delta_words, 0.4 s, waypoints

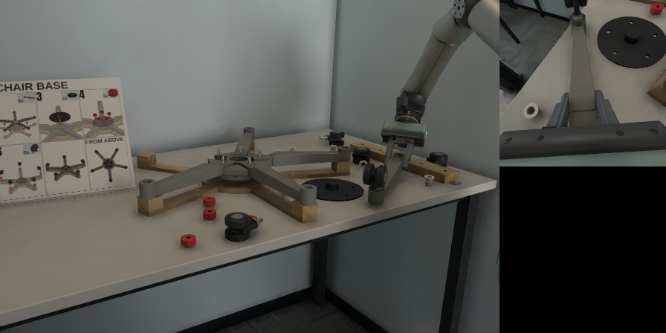R 393 379 1235, -34 71 -62, -88 0 48, 36. Camera 427, 0 30 95, 100 -1 0

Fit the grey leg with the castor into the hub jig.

R left 1 up 11 tipaway 0 close 36
